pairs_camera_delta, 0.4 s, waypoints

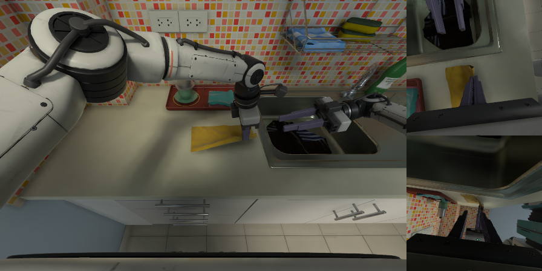R 300 -46 538, -95 19 26, -2 77 -64, 40. L 158 3 545, 21 59 78, 0 79 -61, 2. Base. Head 0 50. Camera 470, 0 -64 -77

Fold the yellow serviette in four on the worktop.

R: position x=+0 y=+0 z=+0 | L: position x=-3 y=-36 z=-14 rotation rx=+2.2 ry=-0.1 rz=-0.1 grip=+1 | base forward=+0 left=+0 turn_left=+0.0 | head pan=+0.0 tilt=-0.1
